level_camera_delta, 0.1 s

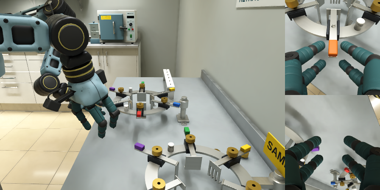R -105 253 418, 16 97 19, -77 0 64, 35, tips 19 -26 131, 19 26 131, -19 25 131, -19 -25 131. L -160 350 710, 72 57 40, 50 -2 -87, 24, tips 18 20 131, 19 -20 131, -19 -20 131, -19 20 131. Base. Camera 452, 0 39 92, 100 0 0

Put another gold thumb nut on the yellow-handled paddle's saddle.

R500500500500500500501t500500500i500500500m500500500r500500500 L477478489499500504501t500500500i500500500m500500500r500500500 B500500500
